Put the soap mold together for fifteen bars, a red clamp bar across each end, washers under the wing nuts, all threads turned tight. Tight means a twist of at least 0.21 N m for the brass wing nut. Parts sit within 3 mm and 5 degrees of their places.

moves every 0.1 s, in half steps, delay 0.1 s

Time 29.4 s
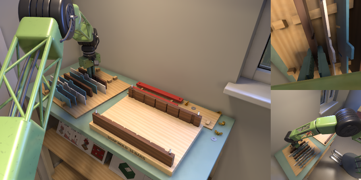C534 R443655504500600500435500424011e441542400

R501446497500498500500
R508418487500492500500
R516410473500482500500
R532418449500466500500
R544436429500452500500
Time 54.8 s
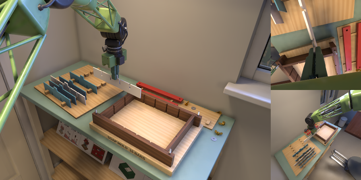C534 R484629454500600500562500579003e457508358

R579496427499498498500
R579494427499496498500
R577494428
R577496428498498501500
R577498428
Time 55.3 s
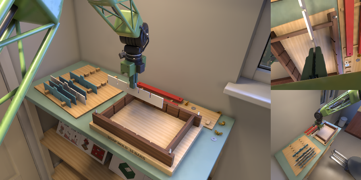C534 R505628435500600500560500580003e469500347

R578498430500498500500
R569500435500498500500
R556508448
R532518470
R511520490
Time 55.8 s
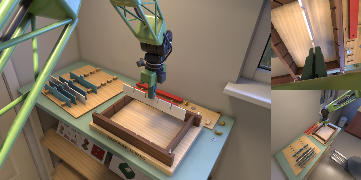C534 R521629420500600500559501581003e479496339

R500514500499498498500
hold
R500500500500500500500
R500500500
R500502500
